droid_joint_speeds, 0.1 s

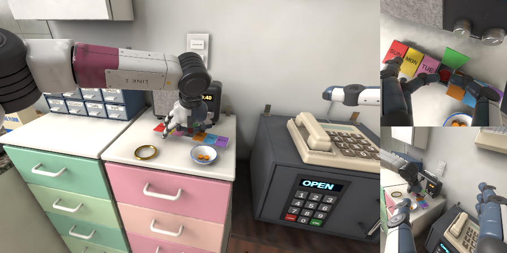R joints 155 80 74 143 59 34 -52, 518 -170 286, 81 58 -7, 56 -74 38, 126, tips 0 -75 145, 23 74 147, 0 74 147, -23 74 147. L joints 129 24 69 88 86 74 -15, 712 131 29, 44 11 -89, 20 -98 -3, 16, tips 0 19 129, 23 -82 143, 0 -14 131, -23 -82 143. Torso joints 135. Camera 224 20 338, 84 19 -50, 22 -98 0

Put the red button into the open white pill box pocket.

[0.00, 0.00, 0.00, 0.00, 0.00, 0.00, 0.00, 0.00, 0.000, 0.000, 0.000, 0.000, 0.000, 0.000, 0.000, 0.000, 0.000, 0.000, 0.000, 0.000, 0.00, -0.01, 0.00, 0.01, 0.00, 0.00, 0.02, 0.99, 0.000, 0.000, 0.000, 0.000, 0.000, 0.000, 0.000, 0.000, 0.000, 0.000, 0.000, 0.000, 0.000]
